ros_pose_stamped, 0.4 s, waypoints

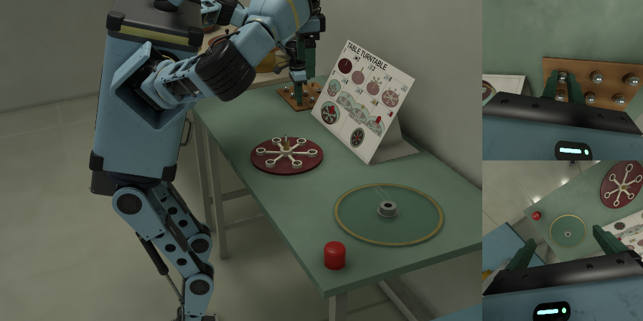R 397 -318 462, 0 0 -100, 0 100 0, 110. L 494 414 37, 1 -1 -100, -5 100 -2, 20. Base. Camera 169 -1629 976, 4 86 -50, 99 -8 -7
right_pose: {position: {x: 0.3969, y: -0.3177, z: 0.4625}, orientation: {x: 0.000, y: 1.000, z: -0.001, w: 0.001}}
right_gripper: {position: 0.1100}
left_pose: {position: {x: 0.4938, y: 0.4138, z: 0.0365}, orientation: {x: -0.027, y: 1.000, z: -0.008, w: 0.003}}
left_gripper: {position: 0.0197}
base: {forward: 0.0000, left: 0.0000, turn_left: 0.000}

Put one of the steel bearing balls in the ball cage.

right_pose: {position: {x: 0.3968, y: -0.3177, z: 0.4627}, orientation: {x: 0.000, y: 1.000, z: -0.001, w: 0.002}}
left_pose: {position: {x: 0.4866, y: 0.4037, z: 0.1091}, orientation: {x: -0.028, y: 1.000, z: -0.008, w: 0.003}}
left_gripper: {position: 0.0003}
